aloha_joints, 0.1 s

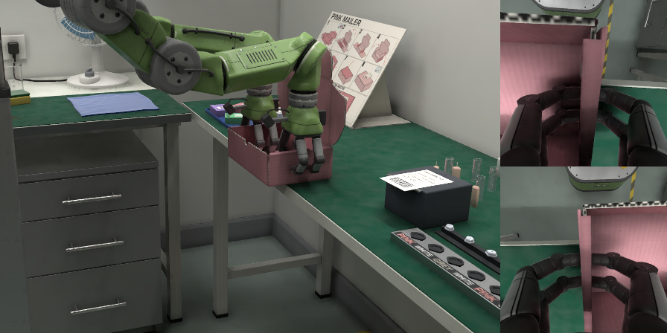R joints -11 1 34 60 39 -117 -40, 507 -119 778, 0 0 -100, 0 100 0, 8, tips 19 -9 127, 18 15 128, -18 15 128, -18 -8 129. L joints -12 -5 57 31 29 -98 -46, 508 109 751, 1 1 -100, -3 100 1, 3, tips 18 11 128, 18 -9 128, -18 -9 128, -18 10 129. Torso joints 738. Base. Camera -136 -1403 1281, 36 87 -32, 93 -38 2
[-0.208, -0.095, 0.993, 0.532, 0.513, -1.711, -0.809, 0.03, 0.018, 0.011, 0.128, 0.018, -0.009, 0.128, -0.018, -0.009, 0.128, -0.018, 0.010, 0.129, -0.184, 0.021, 0.586, 1.050, 0.685, -2.044, -0.704, 0.06, 0.019, -0.009, 0.127, 0.018, 0.015, 0.128, -0.018, 0.015, 0.128, -0.018, -0.008, 0.129, 0.738, 0.000, 0.000, 0.000]

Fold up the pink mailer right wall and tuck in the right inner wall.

[-0.204, -0.080, 0.971, 0.521, 0.515, -1.696, -0.822, 0.00, 0.018, -0.001, 0.121, 0.018, 0.010, 0.115, -0.018, 0.011, 0.116, -0.018, -0.011, 0.115, -0.184, 0.027, 0.583, 1.045, 0.685, -2.044, -0.704, 0.09, 0.019, -0.011, 0.127, 0.018, 0.016, 0.128, -0.018, 0.017, 0.128, -0.018, -0.010, 0.129, 0.737, 0.000, 0.000, 0.000]
